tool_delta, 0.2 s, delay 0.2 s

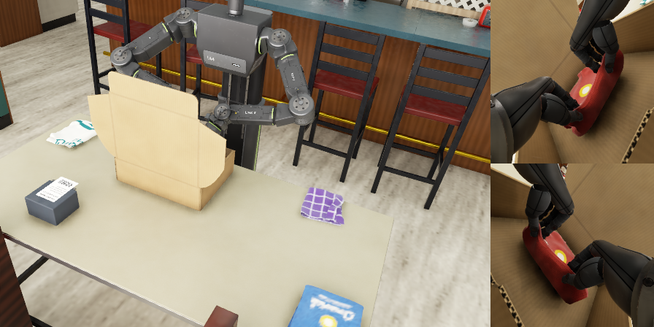R -196 947 1401, -1 98 -18, -2 -18 -98, 2, tips 14 29 105, 19 43 106, 4 43 107, -11 40 102, -23 40 92. L -109 948 1362, -14 98 -13, 73 18 66, 2, tips 13 -28 106, 18 -42 105, 4 -42 107, -11 -40 103, -23 -40 92. Base. Camera 1031, 5 58 82, 100 -9 0

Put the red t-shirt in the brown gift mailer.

R505484514505500498498t503535482i497481491m500487493r500499499l500500500 L506517513495500501498t504462480i497520490m501512493r500501499
